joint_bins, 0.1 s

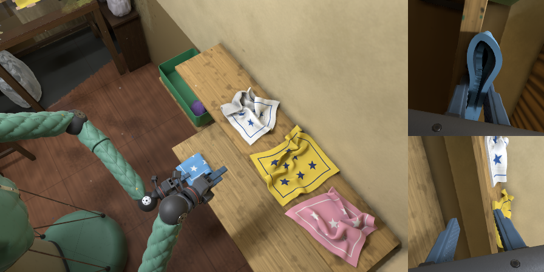R joints 19 28 -5 125 21 -66 -74, 802 -312 1123, 94 14 -31, 31 4 95, 50. L joints 42 13 -89 91 -49 -81 8, 743 -152 790, 100 0 -1, 1 0 100, 20. Torso joints 744. Base. Camera 595 -554 2079, 23 37 -90, 84 -55 -2

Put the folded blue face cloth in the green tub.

128 128 128 128 128 128 128 116 128 128 128 128 128 128 128 24 128 128 128 128
